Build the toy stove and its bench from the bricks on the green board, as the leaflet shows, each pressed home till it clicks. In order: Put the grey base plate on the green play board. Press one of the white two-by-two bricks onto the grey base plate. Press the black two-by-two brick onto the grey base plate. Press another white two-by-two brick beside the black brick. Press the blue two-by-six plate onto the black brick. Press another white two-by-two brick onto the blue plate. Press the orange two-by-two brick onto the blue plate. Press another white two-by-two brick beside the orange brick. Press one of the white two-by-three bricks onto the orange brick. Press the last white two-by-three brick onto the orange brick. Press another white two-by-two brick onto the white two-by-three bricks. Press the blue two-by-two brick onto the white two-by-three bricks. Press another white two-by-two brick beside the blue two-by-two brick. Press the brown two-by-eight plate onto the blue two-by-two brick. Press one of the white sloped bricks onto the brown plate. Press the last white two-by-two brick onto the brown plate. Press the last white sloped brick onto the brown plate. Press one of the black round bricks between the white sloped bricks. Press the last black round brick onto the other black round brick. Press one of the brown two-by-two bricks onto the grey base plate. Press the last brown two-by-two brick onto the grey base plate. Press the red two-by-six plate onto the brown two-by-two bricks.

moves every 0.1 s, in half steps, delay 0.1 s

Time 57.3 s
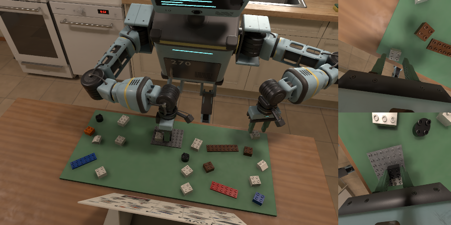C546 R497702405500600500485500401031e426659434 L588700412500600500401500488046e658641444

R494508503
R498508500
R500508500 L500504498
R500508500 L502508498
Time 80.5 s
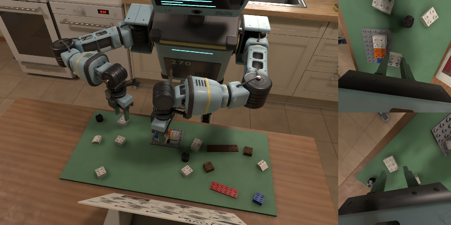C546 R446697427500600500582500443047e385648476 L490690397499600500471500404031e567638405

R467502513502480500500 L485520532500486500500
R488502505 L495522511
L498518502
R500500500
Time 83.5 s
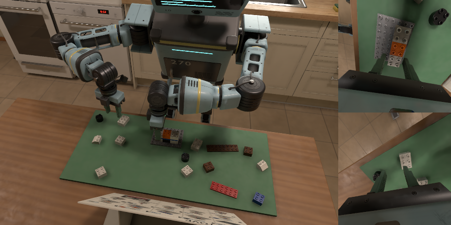C546 R438698431500600501591500458047e382647484 L487698406499600501485501401047e565643406

R540516494 L500478500
R540516494 L510470497500492500500
R528512495e510502475 L528472493500480500500
R516506497 L553480489500460500500
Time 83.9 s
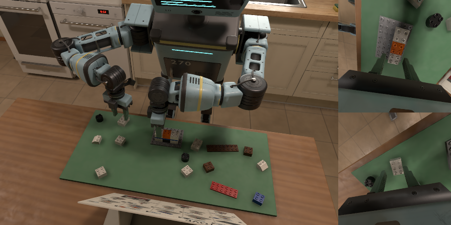C546 R446701430500600501591500458047e385650477 L489694406499600501489501401047e566641406

L577488485500436500500e575486487
R502500500 L589496480500422498500
L590502480500418498500
L587512482500418500500
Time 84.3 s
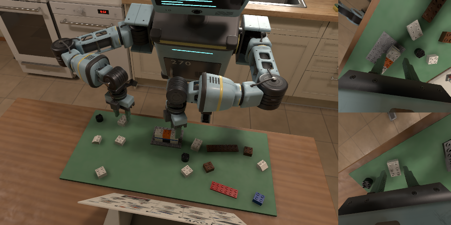C546 R447702429500600501591500458047e386650475 L505691402499600500538501407047e581638403

L585520482500418500500
L573526485500428500500
L553530489500448500500
L530530493502466498500
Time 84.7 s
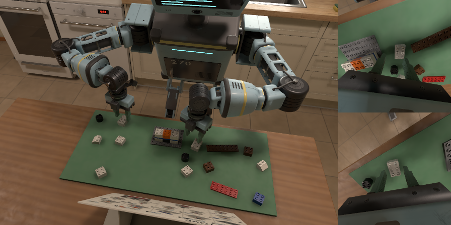C546 R447701429500600501591500458047e385650475 L522696399499600500581501442047e599640404

L512526497502478498500
L504516500500488500500
hold
hold
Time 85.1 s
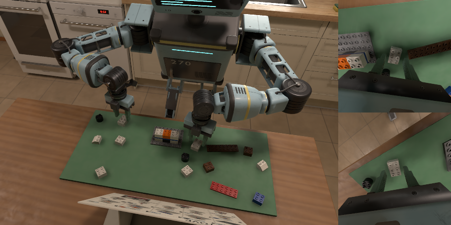C546 R447702429500600501591500458047e385650475 L525701398499600501589501455047e603643405

hold
L500512500
L500522500
L500526500
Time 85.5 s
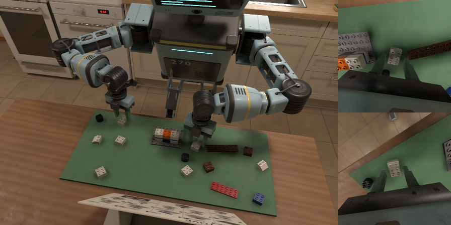C546 R447702429500600501591500458047e386650475 L525702398499600501589501455047e603644405

L498520500e500504500
L498512500
hold
hold
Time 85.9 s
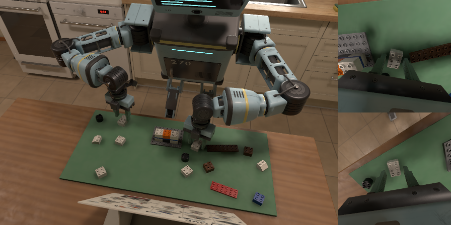C546 R447702429500600501591500458047e386650475 L525706398499600501589501455047e602645405

L502500500500500500469
hold
L500500500
hold
hold
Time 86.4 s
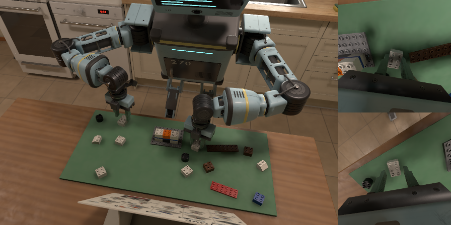C546 R447702429500600501591500458047e386650475 L525706398499600501589501455031e603645405

hold
L498482500500516500500
L494462501500534500500
L484448503500554500500
L470444507500570500500
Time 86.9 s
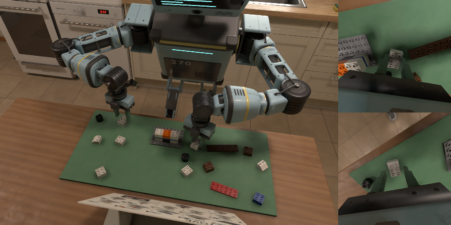C546 R447702429500600501591500458047e386650475 L525702398499600501583501444031e602643404

L455450510500578500500
L439458514500584500500
L429468517500588500500
L427478519500586500500
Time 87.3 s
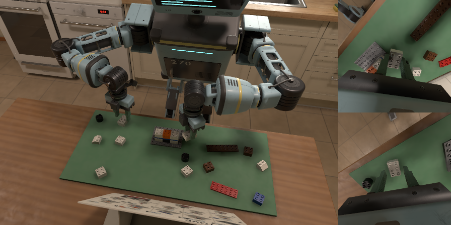C546 R447702429500600501591500458047e386650475 L515691400499600501538501408031e593638403

L439490516500568500500
L455500510500544500500
L474510506500522502500
L492516503
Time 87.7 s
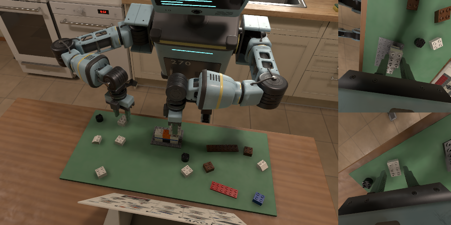C546 R447702429500600501591500458047e386650475 L502688404500600501488501401031e579637403

hold
L500504500500500500500
hold
L500500500
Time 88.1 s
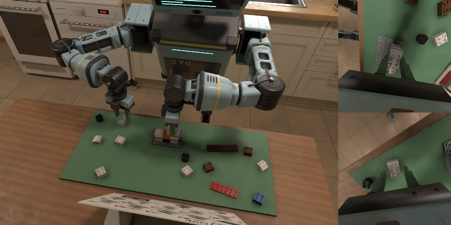C546 R447702429500600501591500458047e386650475 L501690404499600501485501401031e579638403

hold
L502502500500500498500
L500504500
R500504500 L500506500500500498500
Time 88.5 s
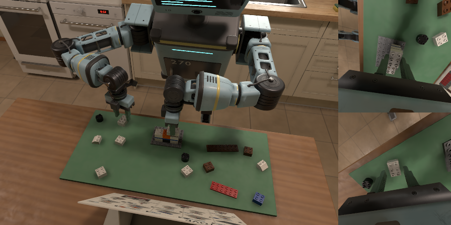C546 R447702429500600501591500458047e386650475 L501691404500600501485501401031e578638403

R500506500 L500508500
R500510500 L500514500e500500500
R500514500 L500526500
R500516500 L500534500
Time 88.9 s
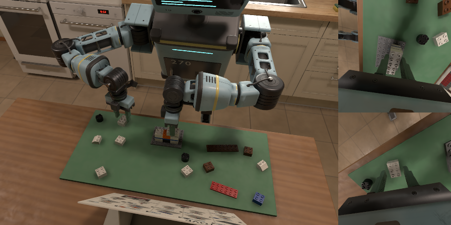C546 R447703429500600501591500458047e386650476 L501692404500600500485500401031e578638403

R500516498 L500536500
R500514498 L500522500
R498512498 L500504500
R498506498 L500498500
